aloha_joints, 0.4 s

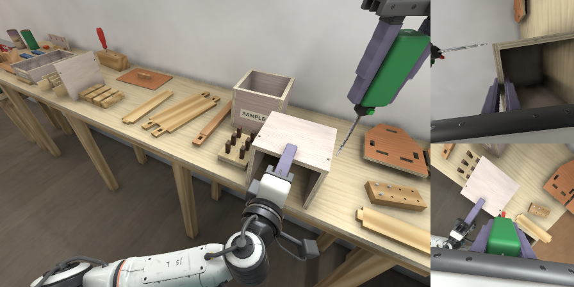R joints 134 43 -111 87 120 -102 42, 460 -261 321, 1 -1 -100, -1 -100 1, 42. L joints 34 4 -77 103 -45 -57 -18, 491 -173 151, 87 -49 0, 0 0 -100, 12. Torso joints 372. Base. Head 0 43. Camera 153 1 496, 73 0 -68, 0 -100 0
[0.587, 0.069, -1.343, 1.803, -0.787, -0.991, -0.314, 0.09, 2.336, 0.748, -1.940, 1.512, 2.096, -1.781, 0.727, 0.33, 0.372, 0.000, 0.000, 0.000, 0.001, 0.751]

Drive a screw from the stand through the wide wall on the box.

[0.585, 0.072, -1.344, 1.801, -0.769, -0.993, -0.320, 0.00, 2.318, 0.732, -1.933, 1.515, 2.099, -1.761, 0.730, 0.25, 0.373, 0.000, 0.000, 0.000, 0.003, 0.751]
